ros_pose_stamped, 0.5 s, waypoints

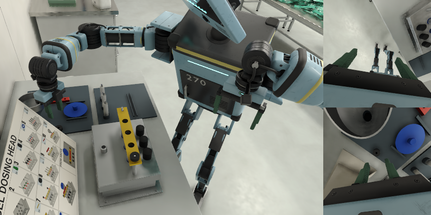R 532 -474 919, 1 1 -100, -99 -15 -1, 44. L 361 175 1122, -1 0 -100, 0 -100 0, 110. Base. Camera 964 227 1612, -67 -34 -65, -51 85 8
right_pose: {position: {x: 0.5319, y: -0.4735, z: 0.9191}, orientation: {x: -0.757, y: 0.653, z: -0.001, w: 0.009}}
right_gripper: {position: 0.0440}
left_pose: {position: {x: 0.3610, y: 0.1752, z: 1.1222}, orientation: {x: -1.000, y: -0.001, z: 0.004, w: 0.001}}
left_gripper: {position: 0.1100}
base: {forward: 0.0000, left: 0.0000, turn_left: 0.000}

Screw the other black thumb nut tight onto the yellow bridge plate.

right_pose: {position: {x: 0.5353, y: -0.4774, z: 0.8280}, orientation: {x: -0.796, y: 0.606, z: -0.003, w: 0.007}}
left_pose: {position: {x: 0.3613, y: 0.1755, z: 1.1221}, orientation: {x: -1.000, y: -0.001, z: 0.004, w: 0.001}}
base: {forward: -0.0001, left: 0.0001, turn_left: 0.000}
